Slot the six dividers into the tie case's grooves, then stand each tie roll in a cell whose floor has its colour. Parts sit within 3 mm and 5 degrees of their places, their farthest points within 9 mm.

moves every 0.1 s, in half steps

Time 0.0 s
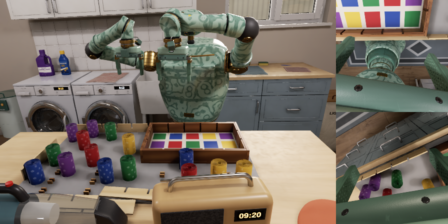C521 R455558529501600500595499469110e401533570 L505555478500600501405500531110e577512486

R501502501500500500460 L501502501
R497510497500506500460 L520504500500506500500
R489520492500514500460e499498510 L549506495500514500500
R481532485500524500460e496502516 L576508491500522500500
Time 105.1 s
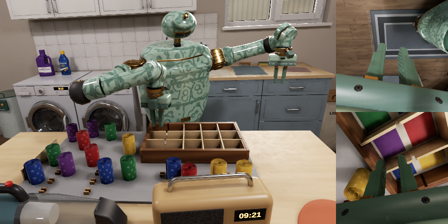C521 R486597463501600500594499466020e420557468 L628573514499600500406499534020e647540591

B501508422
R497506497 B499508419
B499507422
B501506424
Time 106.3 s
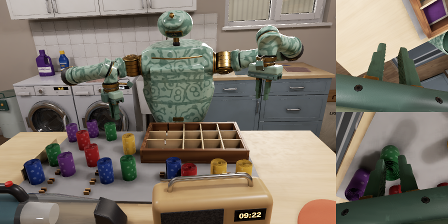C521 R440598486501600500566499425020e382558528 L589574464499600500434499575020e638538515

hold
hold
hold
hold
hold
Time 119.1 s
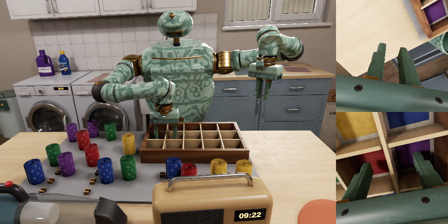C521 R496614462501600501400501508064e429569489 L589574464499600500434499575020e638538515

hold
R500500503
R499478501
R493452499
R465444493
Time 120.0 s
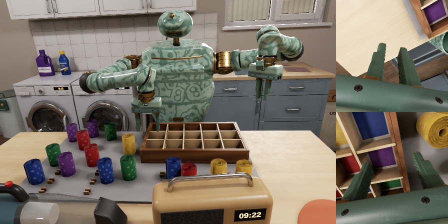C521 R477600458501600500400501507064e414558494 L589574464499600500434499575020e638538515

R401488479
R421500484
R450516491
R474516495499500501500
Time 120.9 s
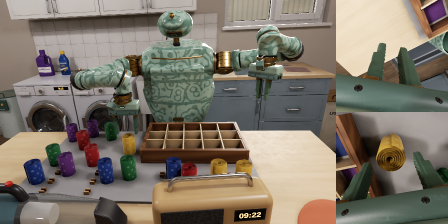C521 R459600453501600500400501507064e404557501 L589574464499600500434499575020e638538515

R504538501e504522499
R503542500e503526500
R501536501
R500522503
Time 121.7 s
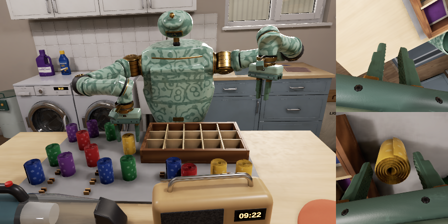C521 R459609453501600500400501507063e404563501 L589574464499600500434499575020e638538515

hold
hold
hold
R500496503500500500494
R501472501
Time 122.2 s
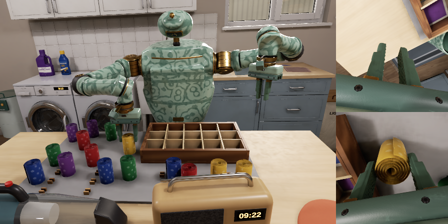C521 R459608453501600500400501507048e404562501 L589574464499600500434499575020e638538515

R506442500
R523420497
R545416491
R575438484
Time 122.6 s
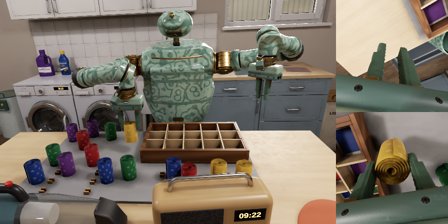C521 R464592452501600500400501507048e408553498 L589574464499600500434499575020e638538515

R596470479
R604494476
R604506476
R606512478
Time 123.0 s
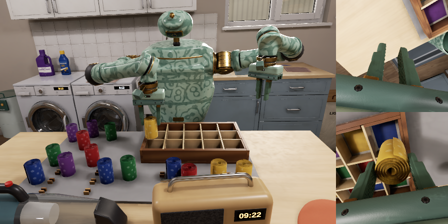C521 R486589447500600501400500507048e428549489 L589574464499600500434499575020e638538515

R602512479
R578516484e576508485
R547520490
R520516494
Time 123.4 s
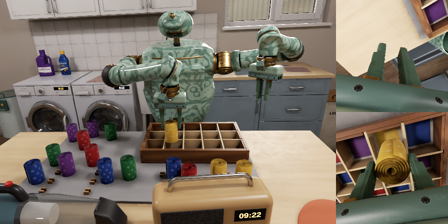C521 R503592444500600500400500507048e444551485 L590574464499600500434499575020e638538515

R506506500
hold
hold
R499522499
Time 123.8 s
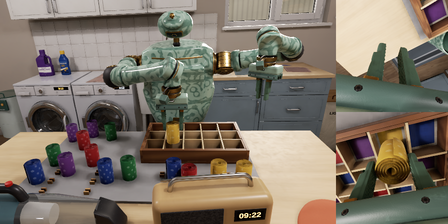C521 R504593444501600500400501507048e445552485 L589574464499600500434499575020e638538515

R500542497
R500554500
R501552501
R499542501
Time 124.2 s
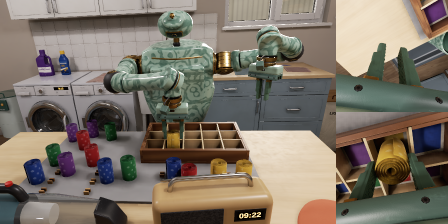C521 R504603443501600500400501508048e444558485 L589574464499600500434499575020e638538515

R499528501
R499514501
hold
hold
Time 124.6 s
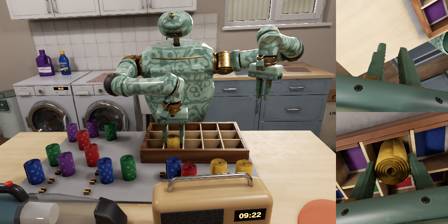C521 R504606443501600500400501508048e444560485 L589574464499600500434499575020e638538515

R501502501500500500515
hold
hold
hold
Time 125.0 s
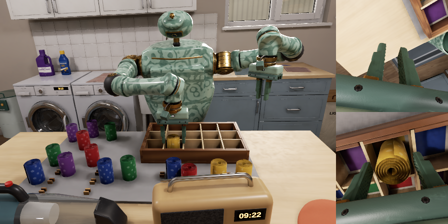C521 R504606443501600500400501508063e444560485 L589574464499600500434499575020e638538515

R499484501
R499456501
R490434507
R471424519
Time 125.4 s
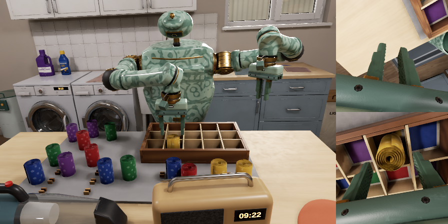C521 R503596444501600500400501507063e443554485 L590574464499600500434499575020e638538515

R444444532
R419480546
R407506555e396512529
R403514559e397518537
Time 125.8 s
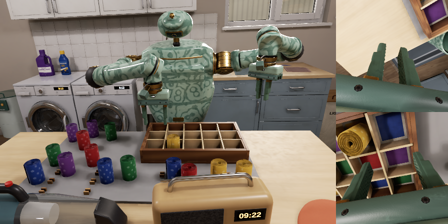C521 R485591454501600499400501507063e425552489 L589574464499600500434499575020e638538515

R403514556
R402514558
R402514558
R404516558
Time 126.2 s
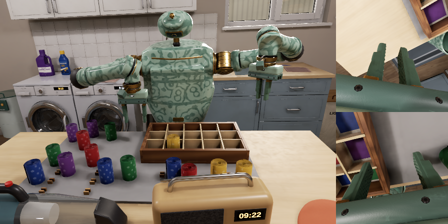C521 R464593466501600499400501507063e404555501 L589574464499600500434499575020e639538515

R403516559
R402514558
R403514556
R407514555
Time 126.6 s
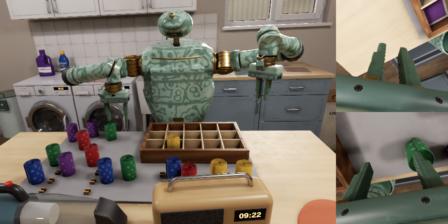C521 R443596478501600499400501507063e387556519 L589574464499600500434499575020e638538515

R423518548
R449526532
R472526517
hold
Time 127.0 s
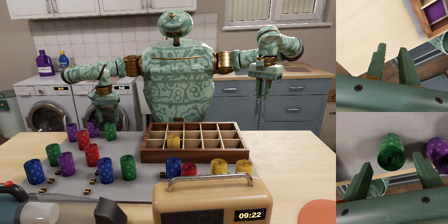C521 R433600484501600499400501507063e379557533 L589574464499600500434499575020e639538515

hold
hold
hold
R503520500
R506536500499498501500
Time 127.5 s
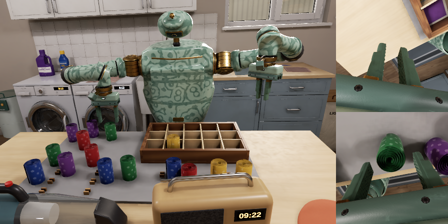C521 R433602483501600500400501508063e379558533 L589574464499600500434499575020e638538515

R504542501
R501536501500500500500
R499522501
R500508500
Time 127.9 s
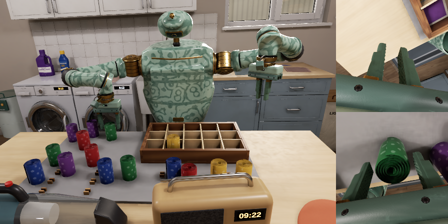C521 R434609483500600499400500507063e380561533 L589574464499600500434499575020e638538515

hold
hold
R500502503500500500480
hold
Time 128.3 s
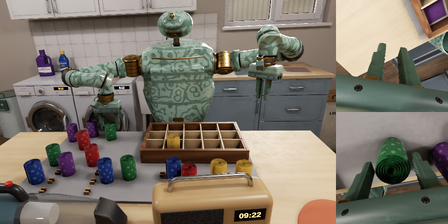C521 R434609484500600499400500507049e380561533 L589574464499600500434499575020e638538515

R500502500
R500502500
R500498500
R501476501500500500494
R510452501
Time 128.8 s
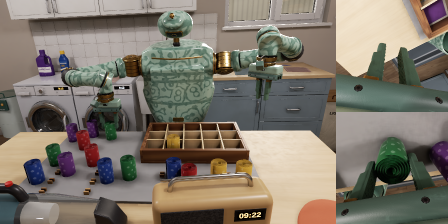C521 R434606484501600500400501507048e380560533 L589574464499600500434499575020e638538515

R541448498
R571456496
R589468495
R598476495
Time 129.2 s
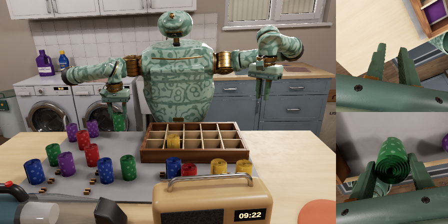C521 R447596483500600500400500507048e386557520 L589574464499600500434499575020e638538515

R599480496
R599482496
R599482496
R598482495
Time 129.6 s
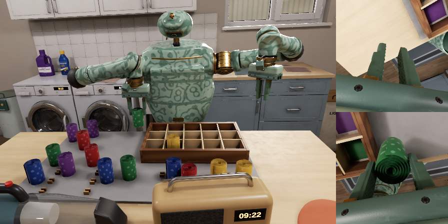C521 R469591482500600500400500507048e402555503 L589574464499600500434499575020e638538515

R596484496
R589492498
R559512496
R530528498
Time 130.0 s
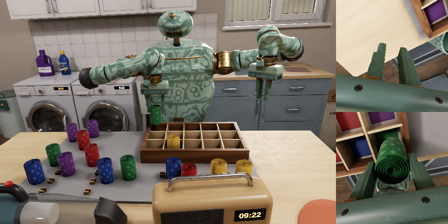C521 R487590481500600500400500507048e417554493 L590574464499600500434499575020e638538515

R507522501e508518497
Re500508500
hold
R500502500
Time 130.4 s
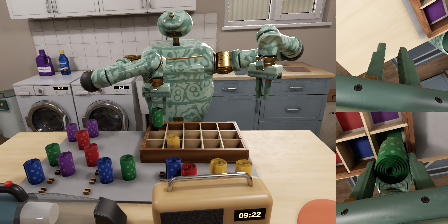C521 R488593481500600500400500507048e418557492 L589574464499600500434499575020e638538515

R500502500
hold
R500514503
R501532501
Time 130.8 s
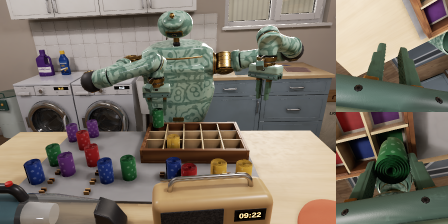C521 R489594481500600500400500507048e418558492 L589574464499600500434499575020e638538515

R500546500499502499500
R499554501
R499548501
R501534501
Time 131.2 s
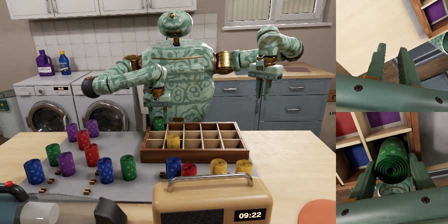C521 R488604481501600500400501508048e417565493 L589574464499600500434499575020e638538515

R501520501
hold
hold
R499504501500500500516
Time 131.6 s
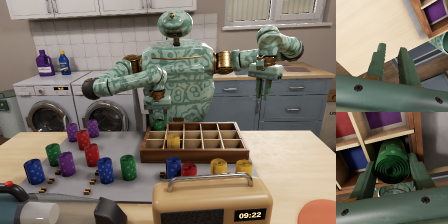C521 R489606481501600499400501508048e417566493 L589574464499600500434499575020e638538515

hold
hold
hold
R501496501
R501472501
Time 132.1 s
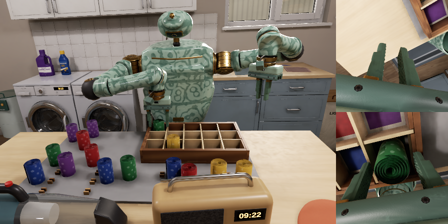C521 R489606481501600499400501508064e417566493 L589574464499600500434499575020e638538515

R496446501
R479428504
R456428508
R427460512
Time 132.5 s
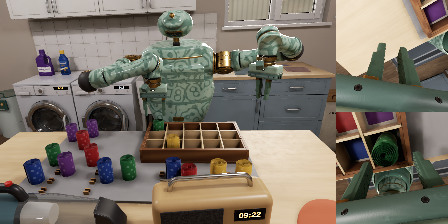C521 R484592482501600499400501508064e413556495 L590574464499600500434499575020e638538515

R404494515
R394512517
R393514518501500501500
R394514520
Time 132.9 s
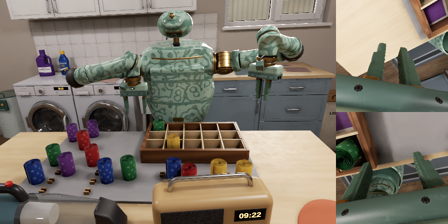C521 R462592485501600499400502508064e394556510 L589574464499600500434499575020e638538515

R393514518
R393514518
R393514518
R394514517
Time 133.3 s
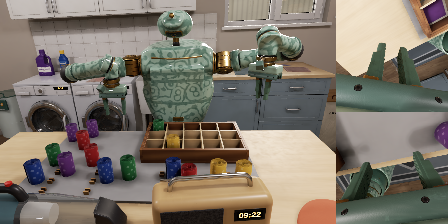C521 R438594489501600499400501507064e380555531 L589574464499600500434499575020e639538515

R394514517
R396514518
R403514517
R431520511
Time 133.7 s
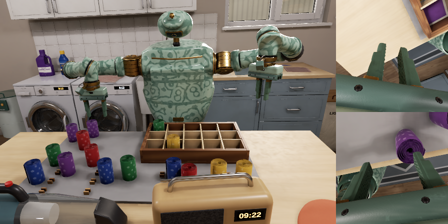C521 R416597492501600499400501508064e374555552 L589574464499600500434499575020e639538515

R459526508
R483520503
hold
hold
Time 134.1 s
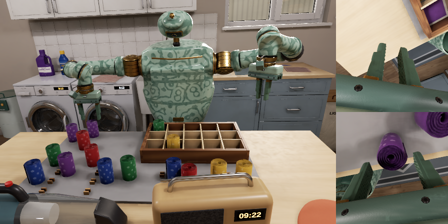C521 R410600493501600499400501508064e374555556 L589574464499600500434499575020e638538515

hold
hold
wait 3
R501520499500498500500
R501538496
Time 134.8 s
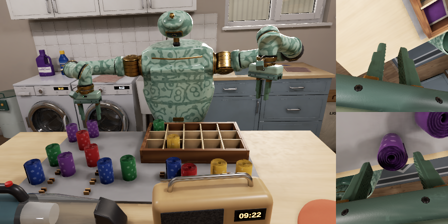C521 R411602493501600499400501507064e374555556 L589574464499600500434499575020e638538515

R499542496
R499536499
R500522500
R501508501
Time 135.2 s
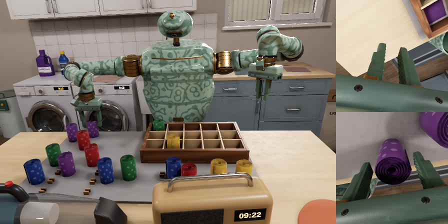C521 R410609492501600499400501507064e374556556 L589574464499600500434499575020e638538515

hold
hold
R499502501500500500480
hold
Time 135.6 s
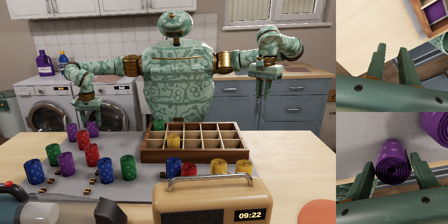C521 R410609492501600499400501507048e374556556 L589574464499600500434499575020e638538515

hold
hold
R500498500
R504474499500500500494
R514452494
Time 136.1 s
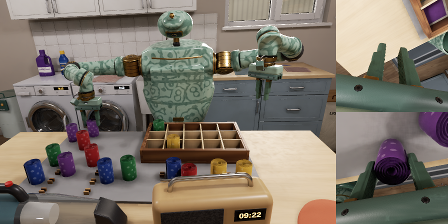C521 R411606492501600499400501507048e374556556 L589574464499600500434499575020e638538515

R546456484
R579470471
R594482464
R599484462500500500500
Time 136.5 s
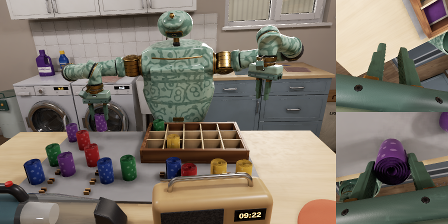C521 R425598486500600500400500507048e377557540 L589574464499600500434499575020e638538515

R597484464
R597484464
R596486462
R596486462
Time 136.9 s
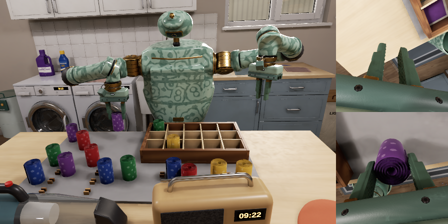C521 R447595478500600500400500507048e387557518 L589574464499600500434499575020e638538515

R597486464
R597484464
R599484462
R599484462
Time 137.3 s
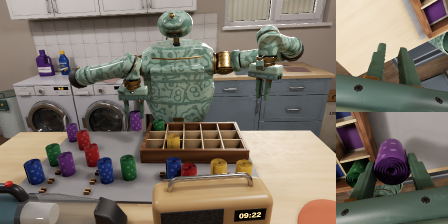C521 R468591470500600500400500507048e404555501 L589574464499600500434499575020e638538515

R594488464
R586496466
R558514478
R528530488
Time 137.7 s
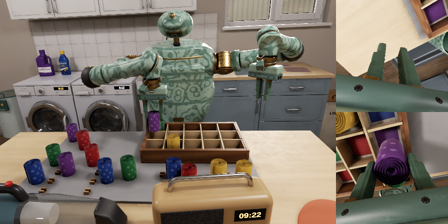C521 R486590463500600500400500507048e421553491 L590574464499600500434499575020e638538515

R507524496
hold
hold
hold
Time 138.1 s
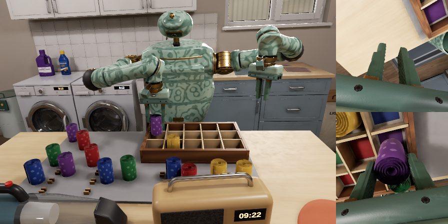C521 R487593463500600500400500507048e421555491 L589574464499600500434499575020e638538515

hold
hold
R499502501
hold
R499502501
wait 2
R500520500
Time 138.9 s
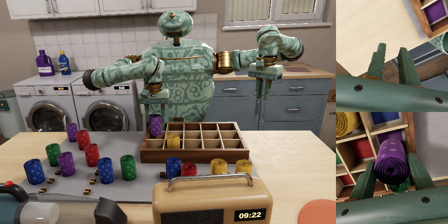C521 R487593463500600500400500507048e421555491 L589574464499600500434499575020e638538515

R501542501
R500552503
R499552501
R500540500
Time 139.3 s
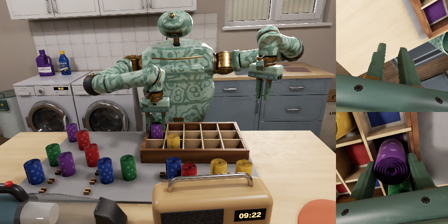C521 R487603463500600500400500507048e421561491 L589574464499600500434499575020e638538515

R500526500
R499514501
hold
hold
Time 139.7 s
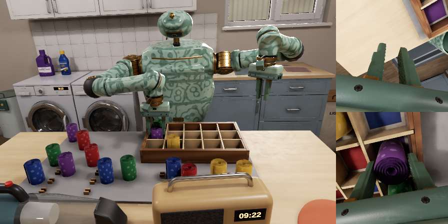C521 R487606463501600500400501507048e420563492 L589574464499600500434499575020e638538515

R500502500500500500516
hold
hold
hold
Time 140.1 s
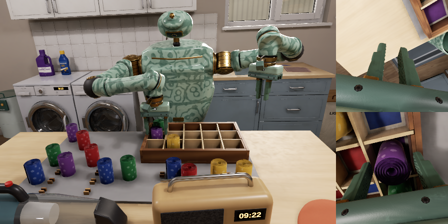C521 R487606463501600500400501507064e420563492 L589574464499600500434499575020e638538515

R500498503
R499472501
R497444500
R487422496
